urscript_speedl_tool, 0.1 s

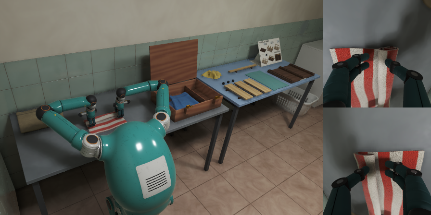R -248 1110 1541, -16 95 26, 52 31 -80, 35, tips 0 -26 145, 12 26 147, -12 25 147. L -429 1109 1414, -17 95 24, -52 -30 80, 35, tips 0 26 145, 12 -25 146, -12 -26 146. Base. Camera 1153, 4 55 83, 100 -8 0

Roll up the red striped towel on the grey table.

speedl(in_tool([0.005, -0.004, -0.034, -0.42, 0.04, -0.02]), a=5) # right
rq_move(186) # right
set_thumb([0.000, 0.000, 0.000]) # right
set_index([0.000, 0.000, 0.000]) # right
set_middle([0.000, 0.000, 0.000]) # right
speedl(in_tool([0.005, 0.009, -0.040, 0.44, -0.01, 0.00]), a=5) # left
rq_move(185) # left
set_thumb([0.000, 0.000, 0.000]) # left
set_index([0.000, 0.000, 0.000]) # left
set_middle([0.000, 0.000, 0.000]) # left
set_base([0.000, 0.000, 0.00])
